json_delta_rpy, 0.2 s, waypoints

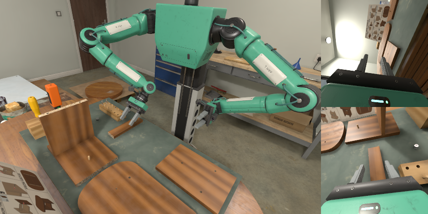R 483 -59 242, 76 -6 -65, -8 -100 -1, 62. L 330 268 304, 100 -9 0, 0 -1 -100, 40. Base. Camera 970 473 772, -71 -47 -53, -59 81 6

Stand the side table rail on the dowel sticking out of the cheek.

{"right": {"position": {"x": -0.3, "y": -2.7, "z": -1.0}, "rotation": {"roll": -0.3, "pitch": -0.1, "yaw": -0.4}}, "left": {"position": {"x": -0.3, "y": -1.8, "z": 0.4}, "rotation": {"roll": 0.1, "pitch": 0.0, "yaw": 0.0}}, "base": {"forward": 0.0, "left": -0.1, "turn_left": 0.0}}
